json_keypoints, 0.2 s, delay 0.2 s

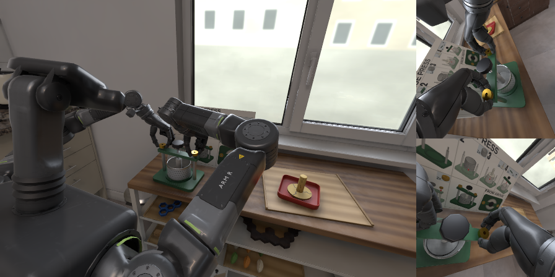R 585 -45 156, 0 0 -100, 92 -40 0, 25, tips 15 27 124, 24 67 126, 6 67 126, -10 42 56, -22 42 51. L 586 110 155, -1 1 -100, -41 91 1, 25, tips 14 -26 124, 24 -66 125, 6 -67 125, -10 -42 57, -22 -42 51. Base. Camera -25 -341 539, 84 33 -43, 38 -93 3
{"right": {"points": [584.9, -45.2, 276.4, 564.0, -35.9, 156.4, 605.6, -54.2, 156.4], "thumb": [14.7, 26.6, 124.4], "index": [24.1, 67.0, 125.5], "middle": [6.5, 67.1, 125.5], "ring": [-9.7, 42.3, 55.9], "little": [-21.8, 41.5, 51.1]}, "left": {"points": [586.7, 109.1, 275.0, 576.7, 130.7, 155.3, 595.2, 89.7, 154.8], "thumb": [14.4, -26.5, 123.6], "index": [24.4, -66.0, 125.0], "middle": [6.1, -67.0, 124.8], "ring": [-9.9, -41.9, 56.6], "little": [-21.9, -41.8, 50.6]}, "base": [0.0, 0.0, 0.000]}

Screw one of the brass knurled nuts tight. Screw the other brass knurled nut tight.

{"right": {"points": [584.0, -45.4, 276.4, 558.8, -56.8, 156.4, 609.2, -34.2, 156.4], "thumb": [14.7, 21.4, 124.4], "index": [24.1, 72.0, 125.5], "middle": [6.5, 72.0, 125.4], "ring": [-9.7, 40.1, 60.1], "little": [-20.9, 39.4, 55.2]}, "left": {"points": [585.1, 109.5, 275.3, 560.3, 117.6, 155.3, 609.7, 101.8, 155.3], "thumb": [15.2, -23.0, 123.6], "index": [24.2, -69.4, 124.9], "middle": [6.1, -70.9, 124.8], "ring": [-10.6, -42.4, 56.3], "little": [-21.5, -41.6, 50.9]}, "base": [0.2, 0.1, 0.001]}
